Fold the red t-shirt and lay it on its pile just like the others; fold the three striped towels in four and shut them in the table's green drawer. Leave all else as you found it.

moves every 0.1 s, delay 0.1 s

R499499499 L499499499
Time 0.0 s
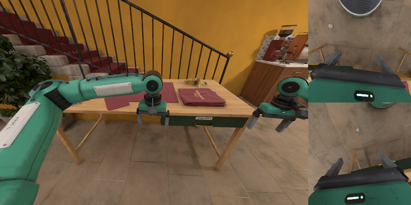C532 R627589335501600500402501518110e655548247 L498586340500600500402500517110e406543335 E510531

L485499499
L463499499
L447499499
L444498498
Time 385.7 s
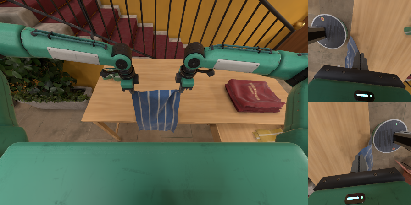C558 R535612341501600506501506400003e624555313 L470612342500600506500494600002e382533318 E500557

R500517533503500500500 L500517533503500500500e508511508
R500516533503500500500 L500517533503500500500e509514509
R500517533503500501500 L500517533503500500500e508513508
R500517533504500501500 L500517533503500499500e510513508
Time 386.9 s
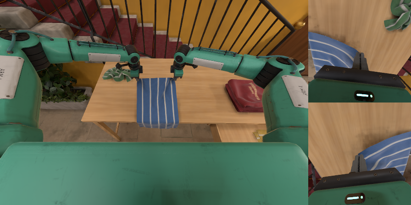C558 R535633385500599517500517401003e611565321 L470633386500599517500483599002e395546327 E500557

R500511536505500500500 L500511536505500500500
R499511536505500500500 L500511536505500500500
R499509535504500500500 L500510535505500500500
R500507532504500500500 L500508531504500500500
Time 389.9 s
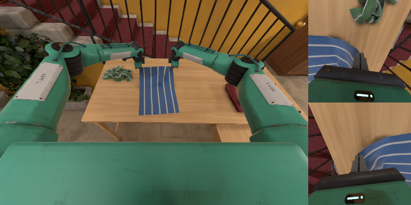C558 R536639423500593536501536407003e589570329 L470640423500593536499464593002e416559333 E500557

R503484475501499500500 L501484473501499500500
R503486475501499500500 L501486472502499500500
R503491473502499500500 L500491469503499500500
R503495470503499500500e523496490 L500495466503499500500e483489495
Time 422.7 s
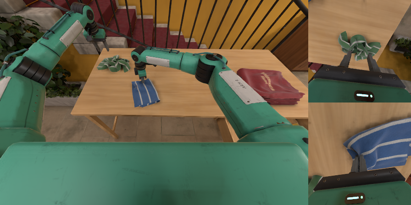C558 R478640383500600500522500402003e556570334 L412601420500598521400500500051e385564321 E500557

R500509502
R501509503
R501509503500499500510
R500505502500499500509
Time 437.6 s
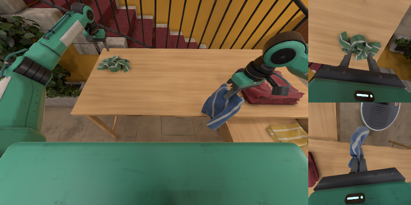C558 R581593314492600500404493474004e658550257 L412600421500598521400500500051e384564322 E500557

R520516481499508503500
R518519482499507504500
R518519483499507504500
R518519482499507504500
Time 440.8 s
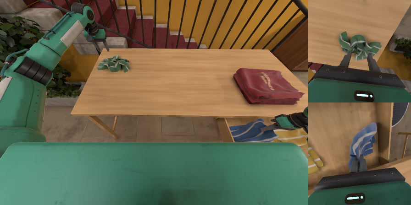C558 R656647296473596500404473501004e658553213 L412600421500598521400500500051e384564322 E500557

R528508499500501497500e502501512
R524512500e503501514
R518517500500500498500e503502516
R516519500501500498500
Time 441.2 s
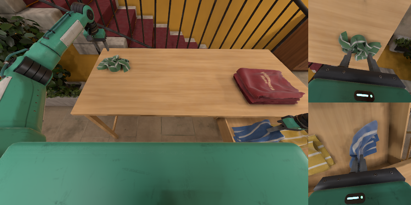C558 R669651296476597500403476502004e659553217 L412600421500598521400500500051e384564322 E500557

R515519500500500498500
R515518500500500498500
R514517501500500497500
R509510500
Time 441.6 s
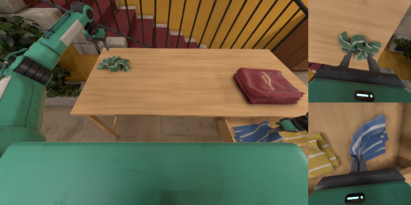C558 R676661297478598500402478502004e660554226 L412600421500598521400500500051e384564322 E500557

hold
hold
hold
hold
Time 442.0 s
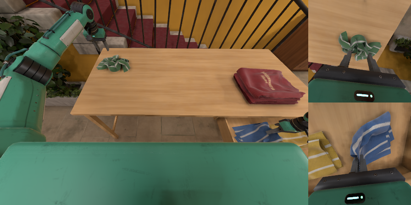C558 R678663297480598500402480502004e660554226 L412600421500598521400500500051e384564322 E500557

hold
R498499500
R497499500
hold
hold
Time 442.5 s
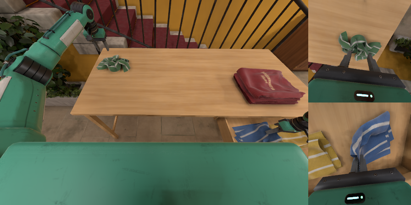C558 R677663297480598500402480502004e660554227 L412600421500598521400500500051e384564322 E500557

hold
R502503499
R505508499
R506511500
R506511499
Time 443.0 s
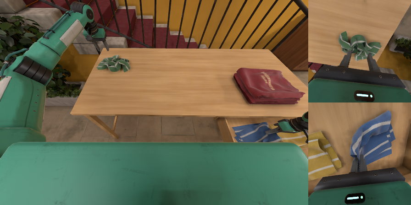C558 R679666297479598500402479502004e660555230 L412600421500598521400500500051e384564322 E500557

R505510499
R505510499
R505512499
R504513500
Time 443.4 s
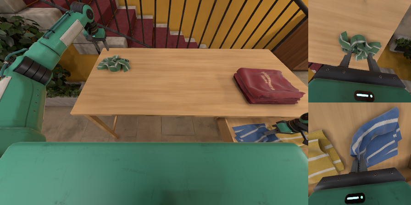C558 R681670297479598499402479502004e661556234 L412600421500598521400500500051e384564322 E500557

R502508499
R500501499501500499500
hold
hold
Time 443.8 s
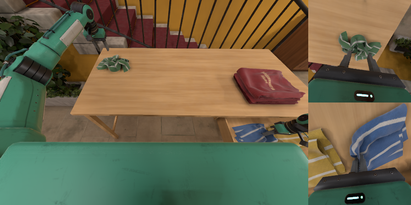C558 R682674297479598500402479502004e661557237 L412600421500598521400500500051e384564322 E500557

hold
R501499500500500500510
R503498499500500500512
R503498499500500499500
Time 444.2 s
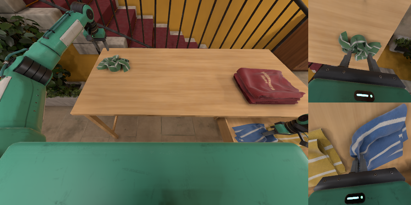C558 R683674297479598500402479502006e661557237 L412600421500598521400500500051e384564322 E500557

R503497499500500499508
R503497499500500499500
R503497499500500499508
R503497499500500499500
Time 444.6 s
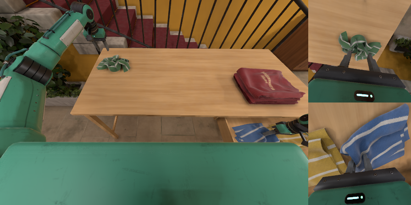C558 R685674297481598500402481501032e661557237 L412600421500598521400500500051e384564322 E500557

R503497499500500499508
R503497500500500499500
R502496499500500498500
R502490499500500498500
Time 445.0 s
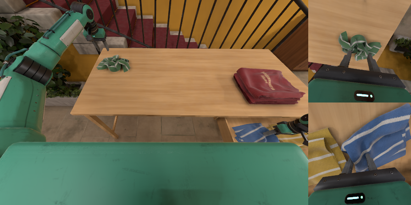C558 R686673297482598500402482501040e661556236 L412600421500598521400500500051e384564322 E500557

R502483498500500497504
R501480498500500497500
R501480498500500497500
R501480499500500497500
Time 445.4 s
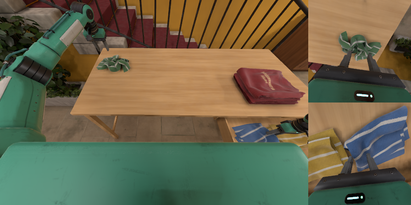C558 R687666297486599500401486501044e660555230 L412600421500598521400500500051e384564322 E500557

R499479498500500497505
R491474494500500497500
R482468491500500497504
R478465489500500497500
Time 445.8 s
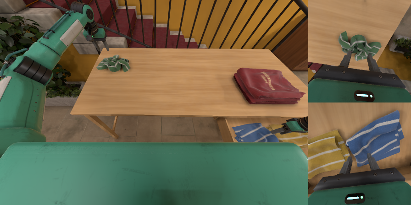C558 R686658295491600500400491501049e660553222 L412600421500598521400500500051e384564322 E500557

R477465489500500497504
R477466490500500497500e493495471
R478466490500500497503e493499475
R478466490500500498500
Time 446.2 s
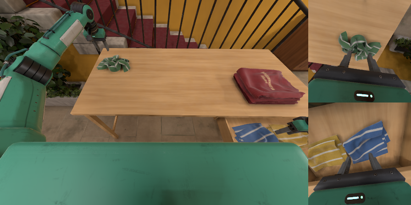C558 R677643291496600500400496502057e657550208 L412600421500598521400500500051e384564322 E500557

R479468490500500498500
R487480493
R495493497
hold
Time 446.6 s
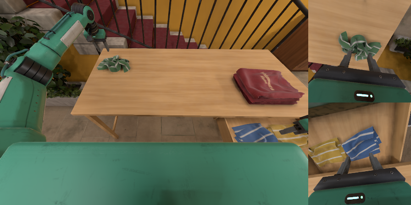C558 R670631288500600501400500502060e654549199 L412600421500598521400500500051e385565322 E500557

hold
hold
hold
hold
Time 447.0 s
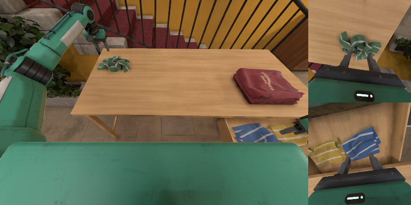C558 R669631288500600500400500502060e654549199 L412600421500598521400500500051e384564322 E500557

hold
R499499498
hold
R499498499
hold
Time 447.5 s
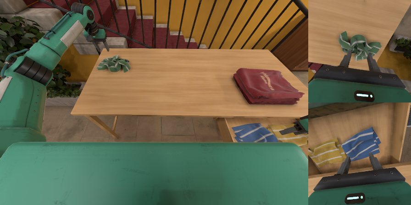C558 R669631287500600500400500502060e653549199 L412600421500598521400500500051e384564322 E500557

R494506503502499499497
R486520509505498499500
R480530513507498499500
R479532515508498499500e505505513
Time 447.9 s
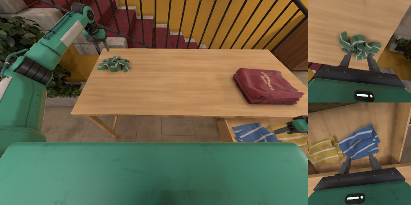C558 R664639291501600506400501499057e654549201 L412600421500598521400500500051e384564322 E500557

R479531515508497500494e505506514
R478531514508497500500e505506515
R478532514508497499500
R479531515508497499500
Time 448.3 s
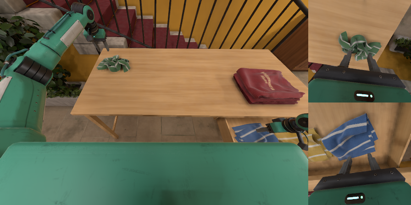C558 R655653298501598518400502495051e657550208 L412599421500598521400500500051e384564322 E500557

R479530515508497500494
R479531514508498500500
R484524510506498499500
R492510504
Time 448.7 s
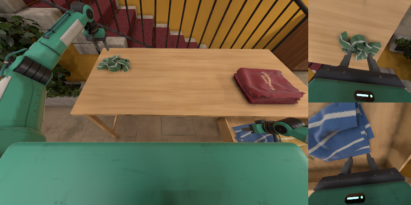C558 R647665304500596528400502492045e659552216 L412599421500598521400500500051e385564322 E500557

R497500500501500500500
hold
hold
hold
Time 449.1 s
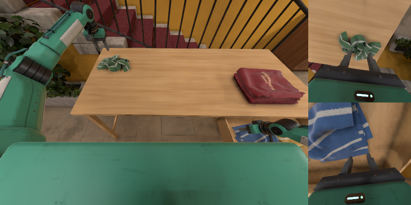C558 R646666305500596529400503492045e659552219 L412599421500598521400500500051e384564322 E500557

R500499500
R501499500
hold
hold
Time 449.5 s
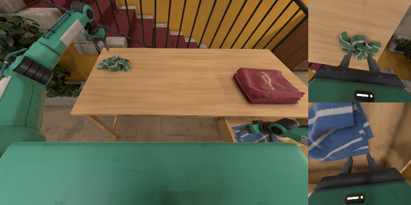C558 R647666305500596529400503492045e659552219 L412599421500598521400500500051e384564322 E500557

R499499499
hold
R499500500
R499506502500499500500
R499513505
R498516507499499499500e503502527
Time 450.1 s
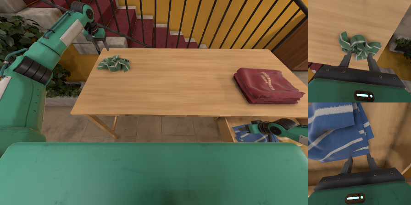C558 R647669306500596529400502491045e660553221 L412599421500598521400500500051e385564322 E500557

R499516506499499499500
R499512503
R499507500
R499504499
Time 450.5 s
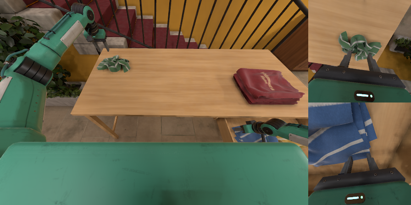C558 R646677308500596528401503490045e661555230 L412601421500598521400500500051e384564322 E500557

R500505499
hold
R499500499
hold
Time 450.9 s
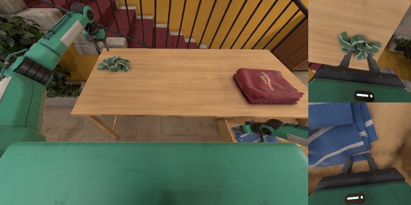C558 R646678308500596528401503490045e661555232 L412600421500598521400500500051e384564322 E500557

R499500499500500500493
hold
hold
hold
R499500499500500500492
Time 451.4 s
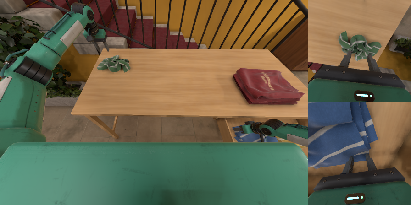C558 R646678308500596528401503490038e661555232 L412600421500598521400500500051e385564322 E500557

hold
hold
hold
R499500499500500500492
hold
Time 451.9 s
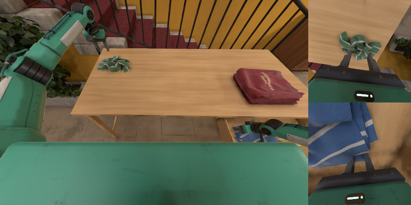C558 R646678308500596528401503490022e661555232 L412600421500598521400500500051e385564322 E500557

hold
hold
R499500499500500500493
hold
hold
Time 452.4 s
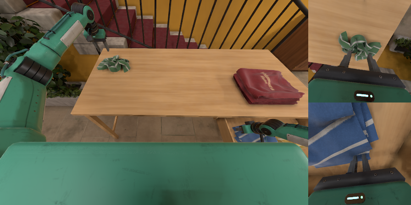C558 R646678308500596528401503490015e661555232 L412600421500598521400500500051e385564322 E500557

hold
R499500499500500500494
hold
R499500499500500500497
hold
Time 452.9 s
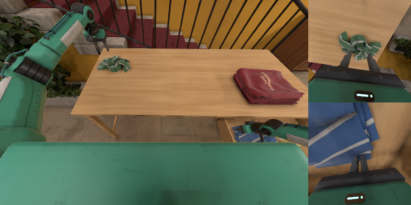C558 R647678308501596528401503490001e661555232 L412600421500598521400500500051e384564322 E500557

hold
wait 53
R499494497
R499487496
R499484496
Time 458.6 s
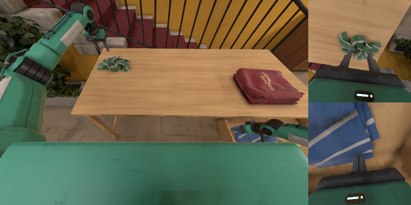C558 R646676307500596528401503490001e661555231 L412600421500598521400500500051e384564322 E500557

R498483496
R499484497
R499485497
R499490498
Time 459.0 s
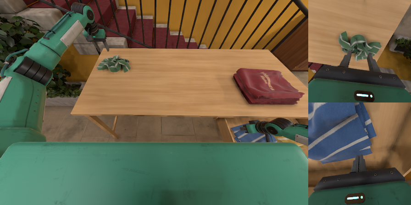C558 R646669306501596528401503490001e660553223 L412600421500598521400500500051e384564322 E500557

hold
hold
hold
R498502500500499500510
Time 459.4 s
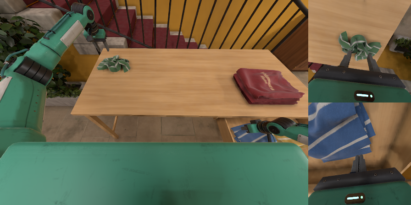C558 R646668306500596528401503490001e660552222 L412600421500598521400500500051e384564322 E500557

R496504501500499500520
R496505502500498500500
R496505502501498499511
R496505502
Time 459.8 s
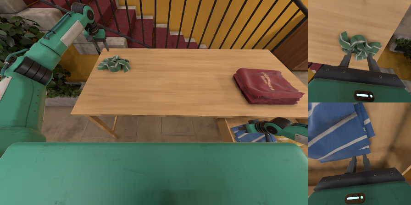C558 R645670307500596528401503488031e660553225 L412600421500598521400500500051e384564322 E500557

R495505502501499500510
R495505502501498500500
R496505501500498499500
R498504501
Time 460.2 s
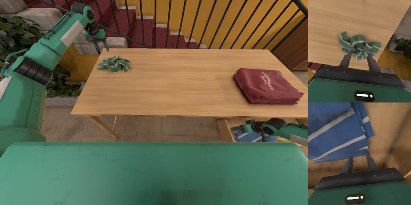C558 R643673308500596529401505485042e660554229 L412600421500598521400500500051e384564322 E500557

R499503501
R499502501
R499502500
R499502500
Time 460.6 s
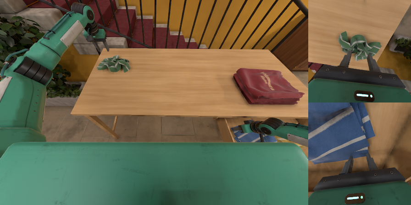C558 R643675309500596529401505485042e661555230 L412600421500598521400500500051e384564322 E500557

R499503500
R500504500
R500505500
R499505499
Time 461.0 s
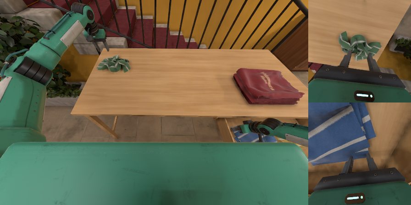C558 R643677309500596529401505485042e661555233 L412600421500598521400500500051e384564322 E500557

R499505499
hold
hold
hold
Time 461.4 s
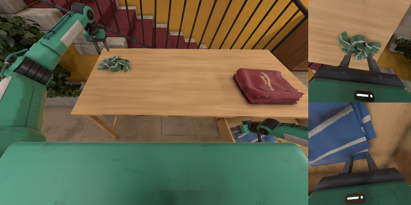C558 R643678309500596529401504485041e661556234 L412600421500598521400500500051e385564322 E500557

R501503498500500499495
R501503499500500499489
R503503499
R504503499500500499493
